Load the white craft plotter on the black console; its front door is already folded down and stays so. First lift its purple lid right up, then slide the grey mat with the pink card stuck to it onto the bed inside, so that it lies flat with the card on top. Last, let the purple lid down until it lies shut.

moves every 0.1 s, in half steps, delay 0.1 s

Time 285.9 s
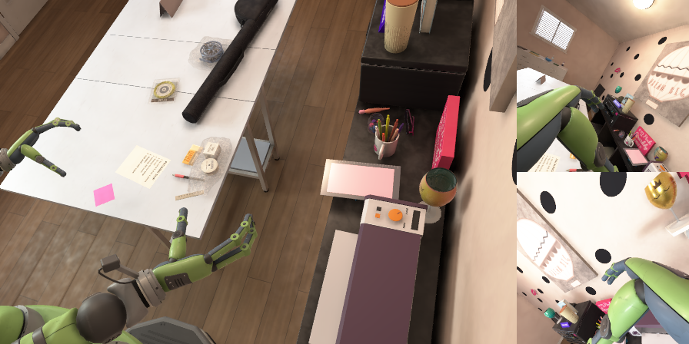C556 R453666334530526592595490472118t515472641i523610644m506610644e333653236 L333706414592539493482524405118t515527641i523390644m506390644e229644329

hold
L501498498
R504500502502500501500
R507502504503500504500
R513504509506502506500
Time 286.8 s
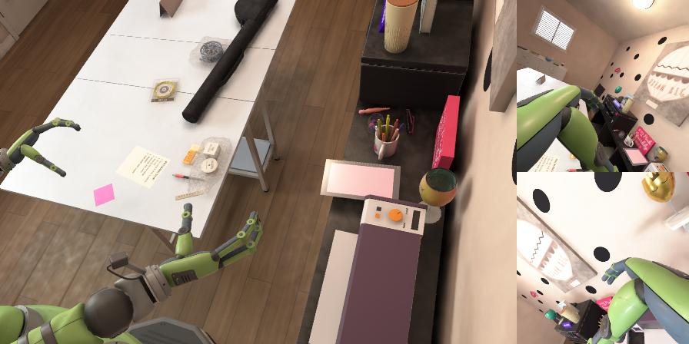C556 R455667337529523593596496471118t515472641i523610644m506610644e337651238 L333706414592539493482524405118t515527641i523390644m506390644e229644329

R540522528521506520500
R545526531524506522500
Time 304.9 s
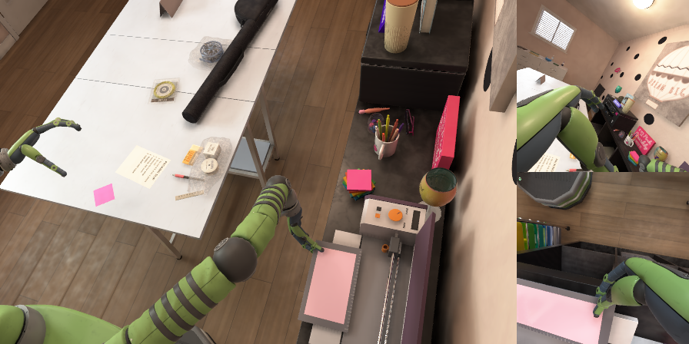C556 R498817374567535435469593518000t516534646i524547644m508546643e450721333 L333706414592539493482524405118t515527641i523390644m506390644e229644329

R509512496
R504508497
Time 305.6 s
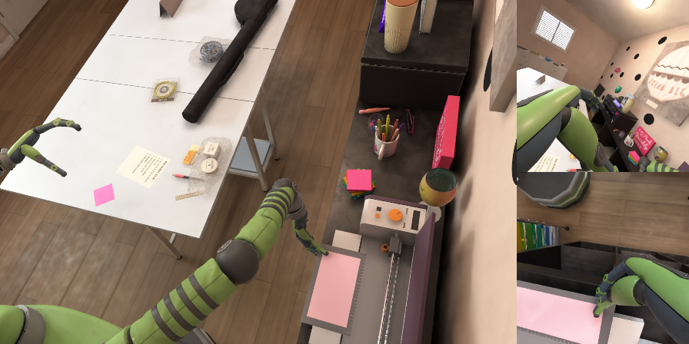C556 R501821372565535433469593518000t515534646i524547644m508546643e450725333 L333706414592539493482524405118t515527641i523390644m506390644e229644329

Rt500499500i500501500m501500500
Rt500499500m501501500
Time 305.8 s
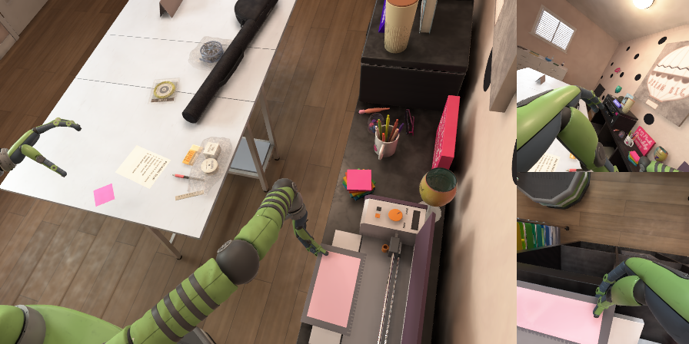C556 R501821372565535433469593518000t515533646i524547644m507546644e450725333 L333706414592539493482524405118t515527641i523390644m506390644e229644329

R496496500t500499500i500502500m500502500
Rt500498500i500502499m500502499
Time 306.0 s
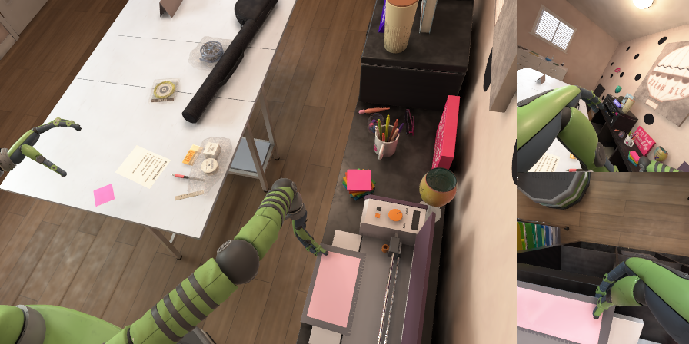C556 R501821372566535433469593518002t515531646i524549644m509547644e450725333 L333706414592539493482524405118t515527641i523390644m506390644e229644329

R496496500t500494500i500507499m500507499
R494496499t500488500i499512499m499513499
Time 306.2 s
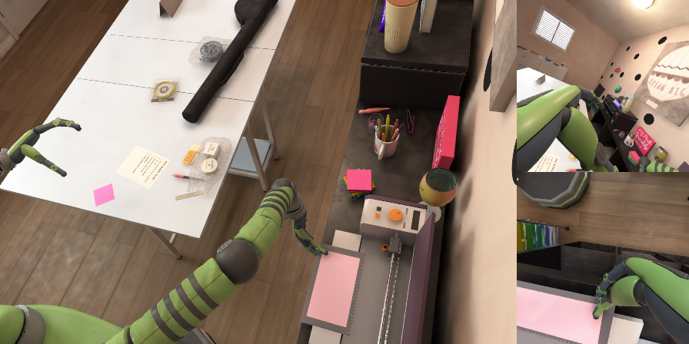C556 R500820372566535433469593518004t515531646i524550644m508549644e450724333 L333706414592539493482524405118t515527641i523390644m506390644e229644329

R482496504t500484500i499515500m499516500
R468494510499498502500t500482500i499516501m498517501
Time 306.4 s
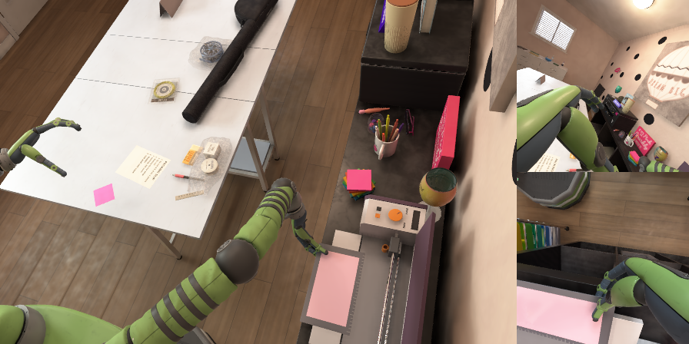C556 R500820372566535433469593518015t515525646i524556643m508555643e450724333 L333706414592539493482524405118t515527641i523390644m506390644e229644329

R442494519497494505500t500487499i500512500m499520501
R425486521494490508500t500494499i500507500m499511500
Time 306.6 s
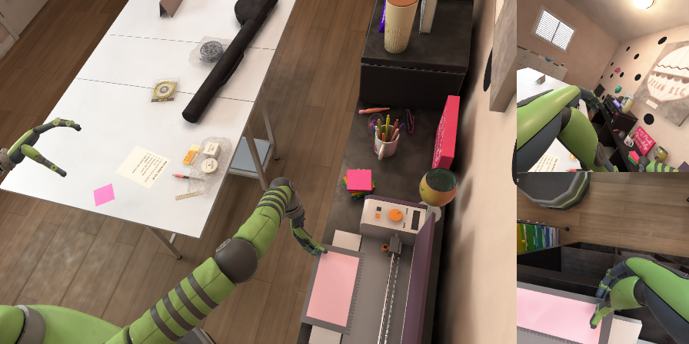C556 R498820373566535433469593518037t515514647i523567644m507565643e450723333 L333706414592539493482524405118t515527641i523390644m506390644e229644329

R424464511485480515500m499503500
R439444495477468522500
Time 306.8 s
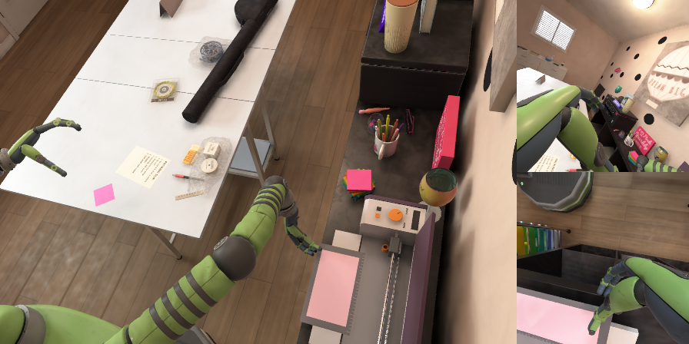C556 R492819375567535434466593516051t515508646i524573644m507575643e449722335 L333706415592539493482524405118t515527641i523390644m506390644e229644329

R469432472470456531500m500498500
R493438453464448538500m500499500
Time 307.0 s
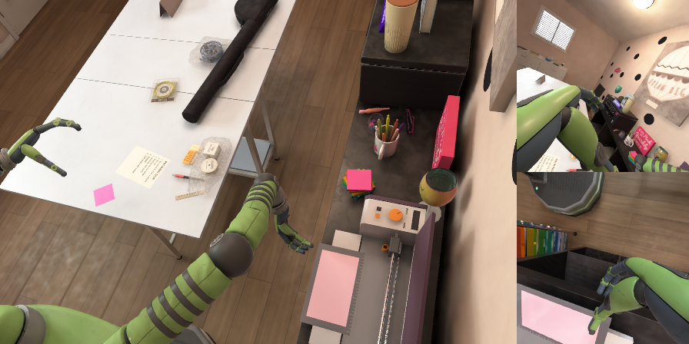C556 R486815376570535438460591507050t515509646i523573644m506575643e448718335 L333706415592539493482524405118t515527641i523390644m506390644e229644329

R514454440461444540500e522466455
R528472431461444540500
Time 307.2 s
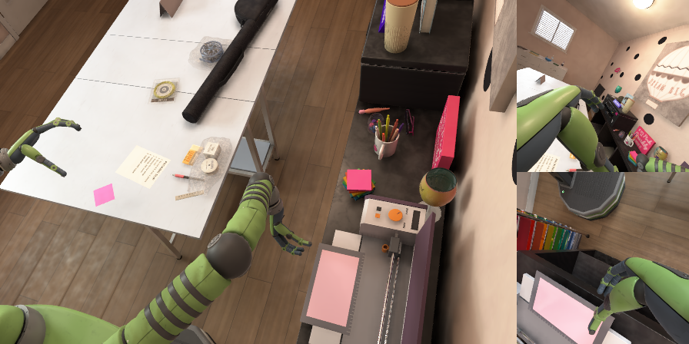C556 R485810373575537446451587491049t515509646i523573644m506574643e448713332 L333706414592539493482524405118t515527641i523390644m506390644e229644329

R534486427461444540500
R538490428461442540500
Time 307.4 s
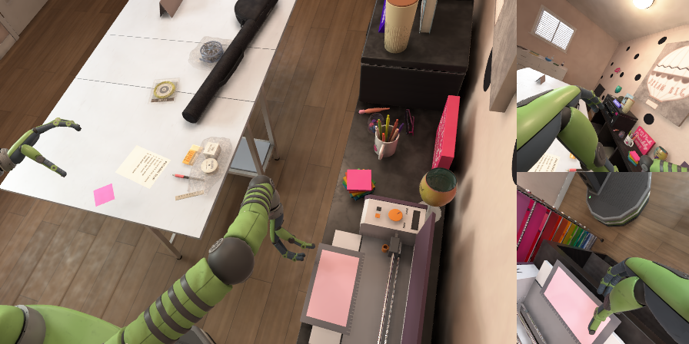C556 R487807369578540452445580477049t515509646i523573644m506574643e451711328 L333706414592539493482524405118t515527641i523390644m506390644e229644329

R538492428460442542500
R539492428460442542500
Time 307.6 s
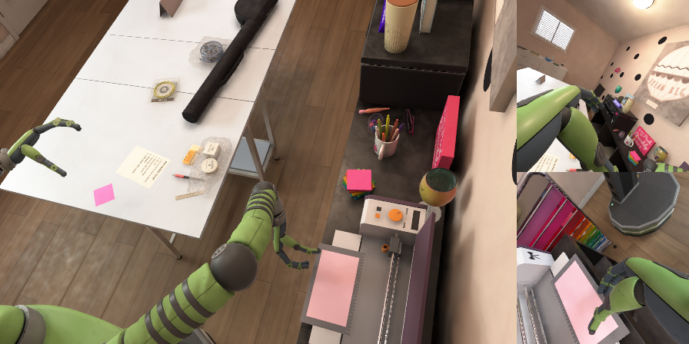C556 R491807362581546464441566454049t515509646i523573644m506574643e453709324 L333706414592539493482524405118t515527641i523390644m506390644e229644329

R537494431460442542500
R536498433461442540500
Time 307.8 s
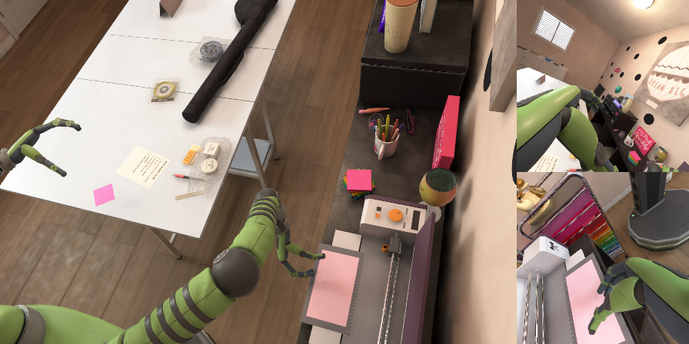C556 R495807356580552472444552436049t515509646i523573644m506574643e454707320 L333706414592539493482524405118t515527641i523390644m506390644e229644329

R532504440460442542500
R530510448460442542500
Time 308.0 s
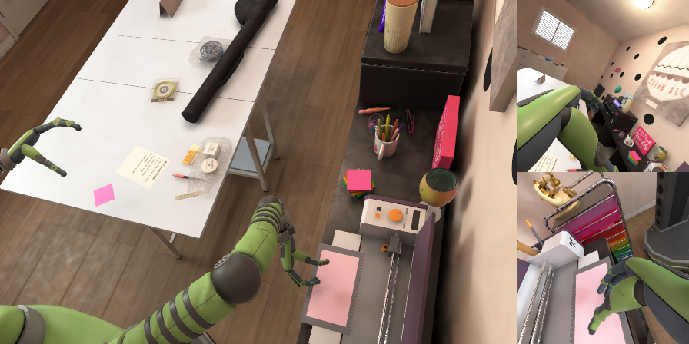C556 R498807351578559479451537421049t515509646i523573644m506574643e455704316 L333706414592539493482524405118t515527641i523390644m506390644e229644329

R527514453460440542500
R526516455461442540500e511496472
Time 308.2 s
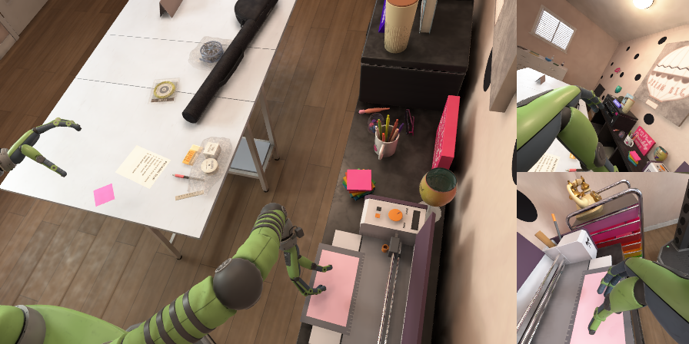C556 R500808346573567485462521410049t515509646i523573644m506574643e456703313 L333706414592539493482524405118t515527641i523390644m506390644e229644329

R524516459464444538500e511498472
R522518462466450534500
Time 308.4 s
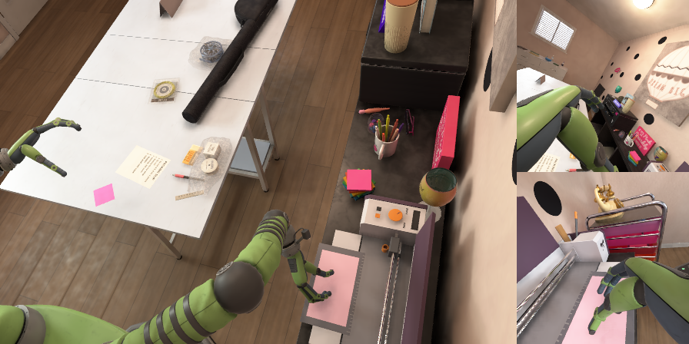C556 R503810343566574489477506403049t515509646i523573644m506574643e457703311 L333706414592539493482524405118t515527641i523390644m506390644e229644329

R519522469473460529500
R515522476480472521500
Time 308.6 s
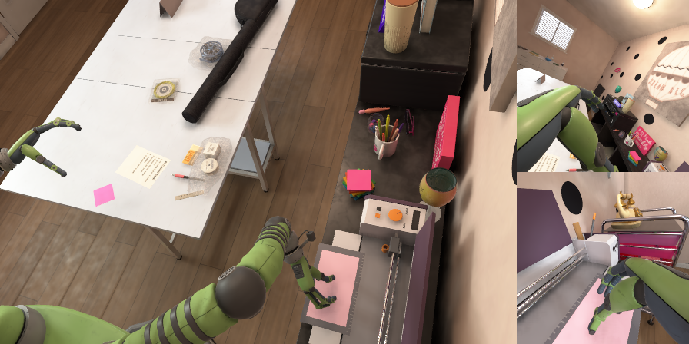C556 R504812340559580491493494400049t515509646i523573644m506574643e458703308 L333706414592539493482524405118t515527641i523390644m506390644e229644329

R508520484489482512500
R505514491494490506500
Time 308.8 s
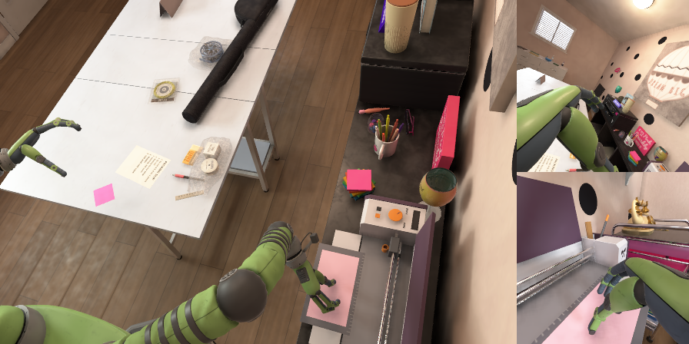C556 R505814338555583491502488401049t515509646i523573644m506574643e458703307 L333706414592539493482524405118t515527641i523390644m506390644e229644329

hold
hold
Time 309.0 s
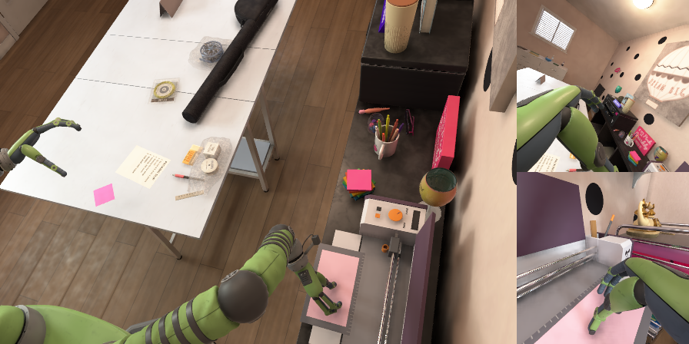C556 R506816336552585491508485401049t515509646i523573644m506574643e459704307 L333706414592539493482524405118t515527641i523390644m506390644e229644329

Rt499499500
Rt499498500
hold
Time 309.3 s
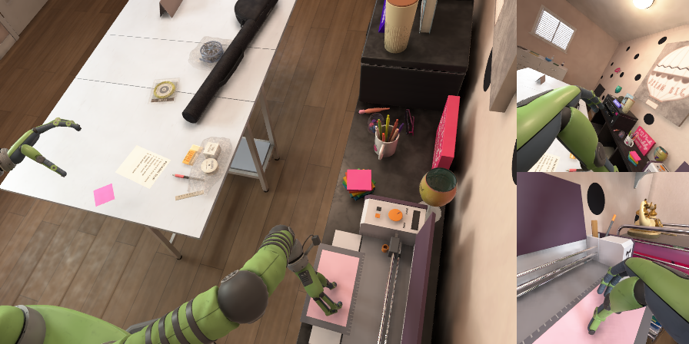C556 R506816336552585491509485402050t516509646i523573644m506574643e459704307 L333706414592539493482524405118t515527641i523390644m506390644e229644329

Rt498499500
R504502497
R512502495
R525502491
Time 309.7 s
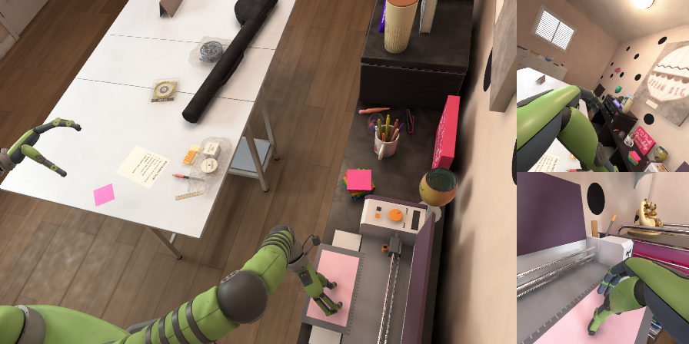C556 R507816336552585491509485402051t515508646i523573644m506574643e459704307 L333706414592539493482524405118t515527641i523390644m506390644e229644329

R540502485t499500500
R551504482
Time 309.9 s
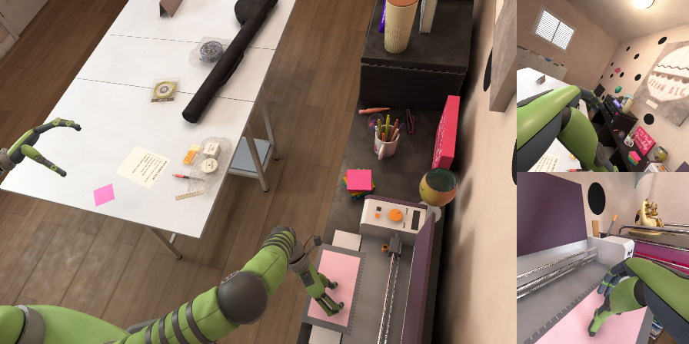C556 R508816336552585492509485402052t515507646i523573644m506574643e459704306 L333706414592539493482524405118t515527641i523390644m506390644e229644329

R557504478
R559504479
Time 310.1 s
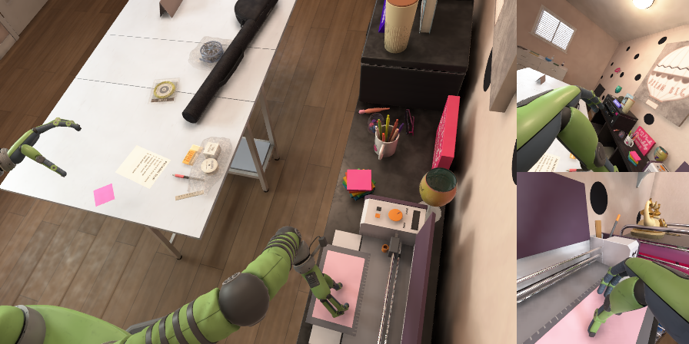C556 R511816335552585492509485402052t514507646i523573644m506574643e459704305 L333706414592539493482524405118t515527641i523390644m506390644e229644329

R560504477t500502500
R557502478
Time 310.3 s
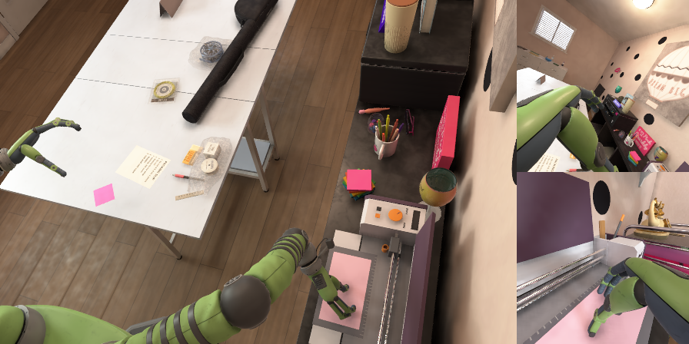C556 R516816333552585492509485401052t515506646i523573644m506574643e460705304 L333706414592539493482524405118t515527641i523390644m506390644e229644329

R553502481
R541502483t499502500
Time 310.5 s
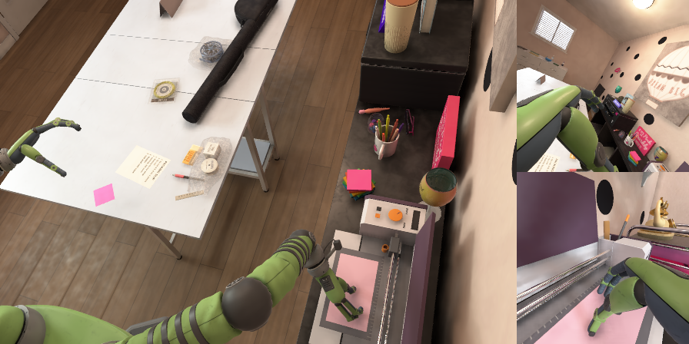C556 R522816331552585492509485401051t515508646i523573644m506574643e461706304 L333706414592539493482524405118t515527641i523390644m506390644e229644329

R529502488t499501500
hold
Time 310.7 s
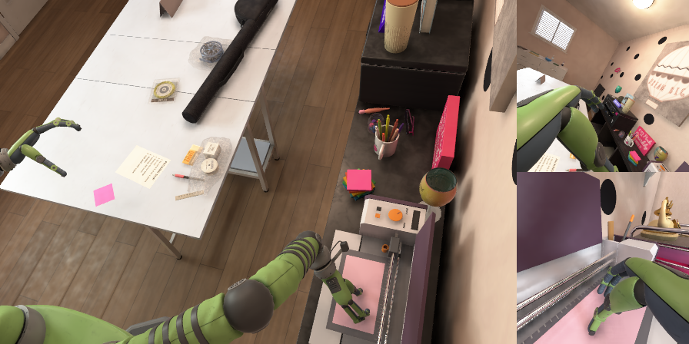C556 R526816330552585492509485401050t515509646i523573644m506574643e461707303 L333706414592539493482524405118t515527641i523390644m506390644e229644329

hold
hold
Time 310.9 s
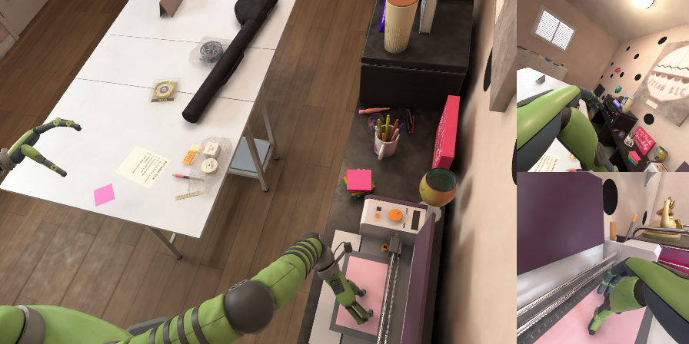C556 R528816330552585492509485402050t515509646i523573644m506574643e461707303 L333706414592539493482524405118t515527641i523390644m506390644e229644329

Rt499500500
hold
R498496499500500500500
R499490497t499500500
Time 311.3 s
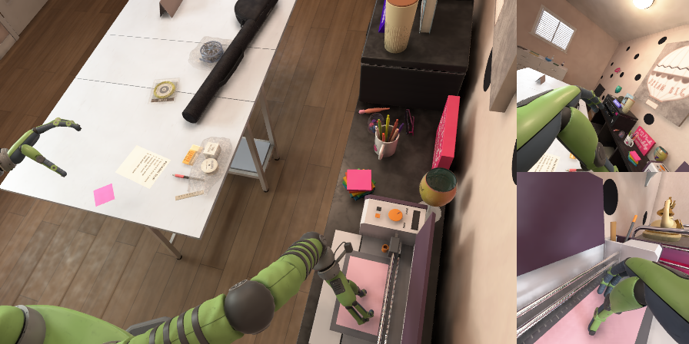C556 R528816330552585492509485402050t515509646i523573644m506574643e461707303 L333706414592539493482524405118t515527641i523390644m506390644e229644329

R499478497497498501500
R496448498493490501500
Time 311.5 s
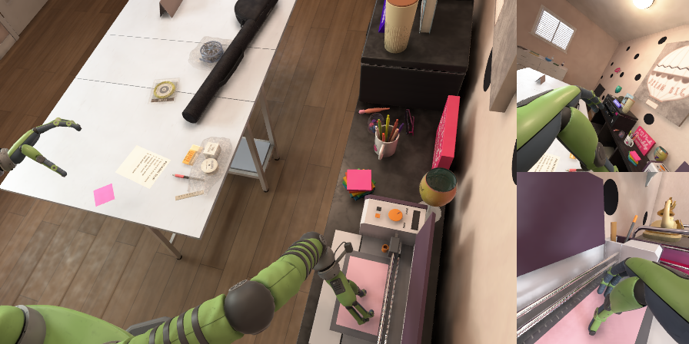C556 R528816329552585492509485402050t514509646i523573644m506574643e461707302 L333706414592539493482524405118t515527641i523390644m506390644e229644329

R495416502487480502500
R499388502483468502500t501499500 L496498498
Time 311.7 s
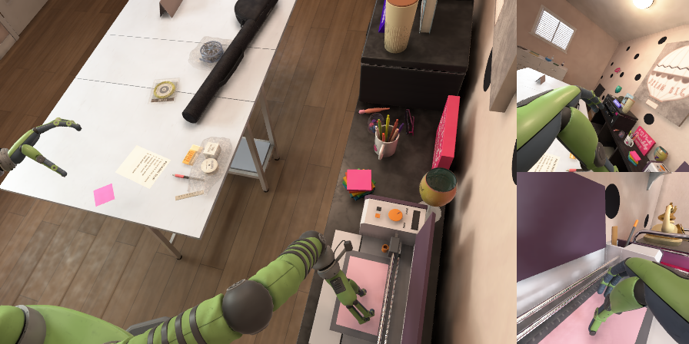C556 R528811329552585492512483402050t514509646i523573644m506574643e461705302 L333706414592539493482524405118t515527641i523390644m506390644e229644329

R506374497479460505500
R522370489477454506500
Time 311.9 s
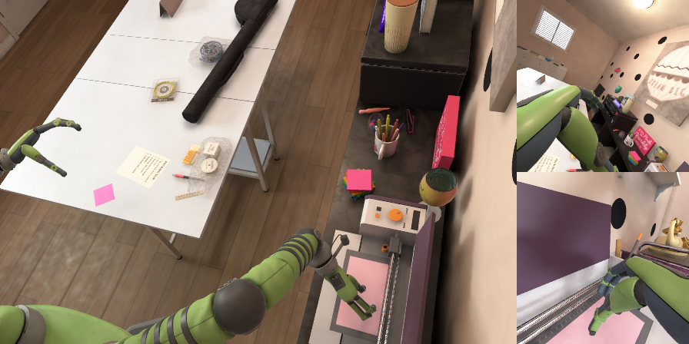C556 R528801330552585492522478405050t515508646i523573644m506574643e458697301 L333706414592539493482524405118t515527641i523390644m506390644e229644329

R536368483476452507500e461412450
R546370477476452507500
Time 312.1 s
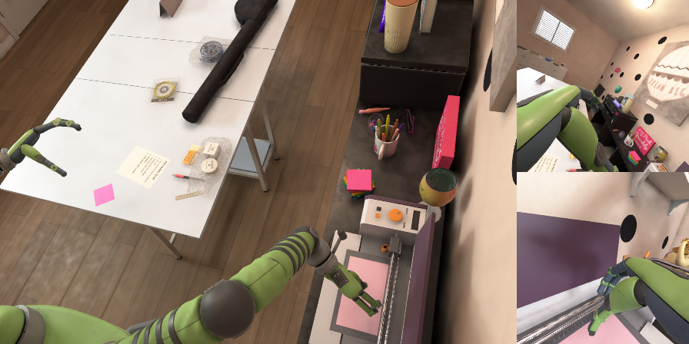C556 R530790329551586493536472411051t515508646i523573644m506574643e454689298 L333706414592539493482524405118t515527641i523390644m506390644e229644329

R552370475476452507500
R553370476476452507500
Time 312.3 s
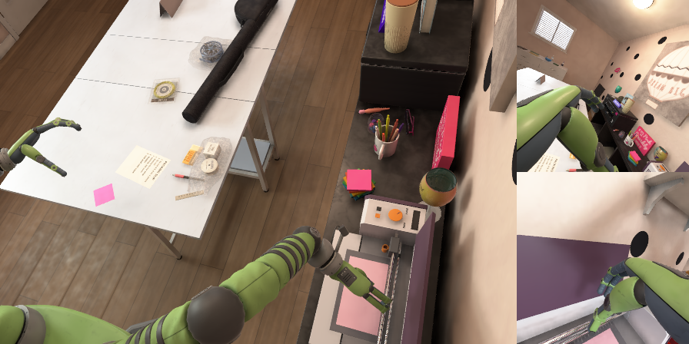C556 R534782327550587494546468417051t515508646i523573644m506574643e451681293 L333706414592539493482524405118t515527641i523390644m506390644e229644329

R554374475474452507500
R559386475477456506500
